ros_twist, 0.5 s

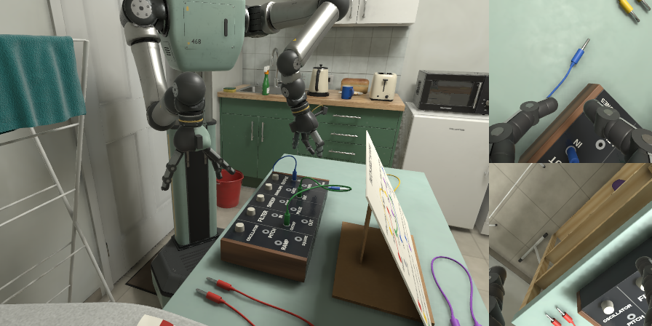R 569 -235 952, 0 -1 -100, 0 100 -1, 126, tips 0 -76 145, 23 103 129, 0 74 147, -23 103 129. L 535 218 945, 19 35 -92, 97 -18 13, 25, tips 0 22 145, 23 -101 131, 0 -20 147, -23 -103 129. Base. Camera 1259 -475 1281, -81 46 -36, 49 87 1

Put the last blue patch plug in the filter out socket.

right_twist: {linear: {x: 0.000, y: 0.000, z: 0.000}, angular: {x: 0.00, y: 0.00, z: 0.00}}
right_gripper: {position: 0.126}
right_thumb: {thumb_x: 0.000, thumb_y: 0.000, thumb_z: 0.000}
right_index: {index_x: 0.000, index_y: 0.000, index_z: 0.000}
right_middle: {middle_x: 0.000, middle_y: 0.000, middle_z: 0.000}
right_ring: {ring_x: 0.000, ring_y: 0.000, ring_z: 0.000}
left_twist: {linear: {x: 0.012, y: 0.092, z: -0.067}, angular: {x: 0.49, y: -0.10, z: -0.98}}
left_gripper: {position: 0.025}
left_thumb: {thumb_x: 0.000, thumb_y: 0.000, thumb_z: 0.000}
left_index: {index_x: 0.000, index_y: 0.000, index_z: 0.000}
left_middle: {middle_x: 0.000, middle_y: 0.000, middle_z: 0.000}
left_ring: {ring_x: 0.000, ring_y: 0.000, ring_z: 0.000}
cmd_vel: {linear: {x: 0.000, y: 0.000}, angular: {z: 0.000}}
